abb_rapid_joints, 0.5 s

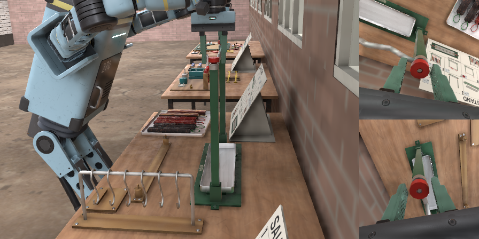R joints 142 53 -107 71 104 -102 108, 546 -442 426, 0 0 -100, -100 2 0, 40. L joints 129 5 -83 63 101 -105 -112, 546 12 429, 0 0 -100, -15 99 0, 40. Torso joints 442. Base. Camera 617 -1490 576, -15 95 -29, 99 15 -4
T_ROB_R: MoveAbsJ [142.2,52.8,-107.0,70.6,104.3,-102.4,107.9], vmax, fine, tool0;
T_ROB_R: g_MoveTo 40.0;
T_ROB_L: MoveAbsJ [129.0,5.3,-83.4,62.9,101.1,-104.6,-111.6], vmax, fine, tool0;
T_ROB_L: g_MoveTo 39.9;
Set_torso [441.7];
Set_base [0.0,0.0,0.0];

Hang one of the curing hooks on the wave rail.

T_ROB_R: MoveAbsJ [144.8,53.8,-105.9,65.8,103.9,-107.2,94.1], vmax, fine, tool0;
T_ROB_R: g_MoveTo 20.0;
T_ROB_L: MoveAbsJ [135.0,7.4,-86.6,63.1,107.4,-105.6,-103.9], vmax, fine, tool0;
